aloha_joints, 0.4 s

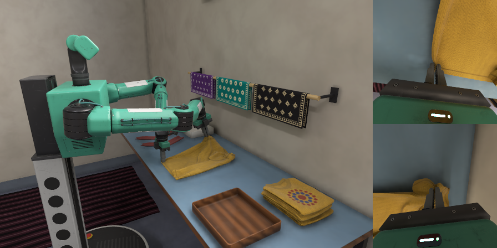R joints 84 -5 -91 63 -110 75 -38, 690 158 108, 30 9 -95, 90 30 31, 4. L joints 93 26 -119 122 78 -65 113, 409 76 14, -1 0 -100, 25 -97 0, 5. Torso joints 612. Base. Camera 278 -1190 637, 20 93 -31, 98 -22 -3
[1.628, 0.452, -2.076, 2.135, 1.354, -1.138, 1.967, 0.04, 1.470, -0.084, -1.592, 1.093, -1.911, 1.314, -0.671, 0.03, 0.612, 0.000, 0.000, 0.000]

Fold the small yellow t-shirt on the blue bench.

[1.624, 0.443, -2.074, 2.125, 1.357, -1.139, 1.968, 0.00, 1.471, -0.084, -1.592, 1.093, -1.911, 1.314, -0.671, 0.01, 0.611, 0.000, 0.000, 0.000]
